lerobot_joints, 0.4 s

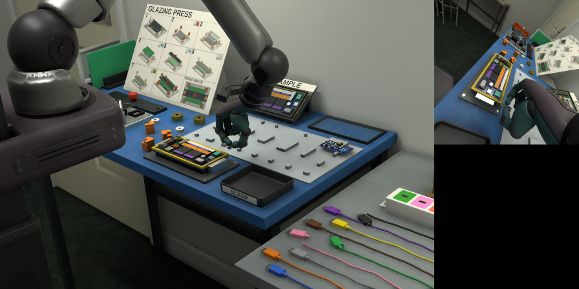R joints -9 61 -30 102 -107 -66 21, 450 3 41, -3 -2 -100, -1 100 -2, 0, tips 18 36 107, 19 55 108, 7 44 64, -10 41 58, -22 41 52. Torso joints 762. Base. Camera -308 -952 617, 54 73 -42, 78 -63 -8
{"j1.pos": -8.9, "j2.pos": 60.7, "j3.pos": -29.6, "j4.pos": 101.7, "j5.pos": -106.8, "j6.pos": -65.6, "j7.pos": 21.4, "grip.pos": 0, "thumb_x.pos": 17.5, "thumb_y.pos": 35.6, "thumb_z.pos": 106.5, "index_x.pos": 19.0, "index_y.pos": 55.1, "index_z.pos": 107.7, "middle_x.pos": 6.8, "middle_y.pos": 44.3, "middle_z.pos": 64.1, "ring_x.pos": -9.6, "ring_y.pos": 41.4, "ring_z.pos": 57.8, "little_x.pos": -21.8, "little_y.pos": 41.4, "little_z.pos": 52.4, "t1.pos": 762.2, "forward.pos": 0.0, "left.pos": 0.0, "turn_left.pos": 0.0}

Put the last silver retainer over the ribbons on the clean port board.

{"j1.pos": -13.1, "j2.pos": 59.1, "j3.pos": -26.6, "j4.pos": 108.9, "j5.pos": -102.3, "j6.pos": -60.6, "j7.pos": 17.9, "grip.pos": 0, "thumb_x.pos": 17.7, "thumb_y.pos": 38.9, "thumb_z.pos": 105.0, "index_x.pos": 19.7, "index_y.pos": 51.3, "index_z.pos": 105.6, "middle_x.pos": 6.9, "middle_y.pos": 44.3, "middle_z.pos": 64.0, "ring_x.pos": -9.8, "ring_y.pos": 40.9, "ring_z.pos": 58.4, "little_x.pos": -21.5, "little_y.pos": 41.5, "little_z.pos": 52.3, "t1.pos": 762.2, "forward.pos": 0.0, "left.pos": 0.0, "turn_left.pos": 0.0}
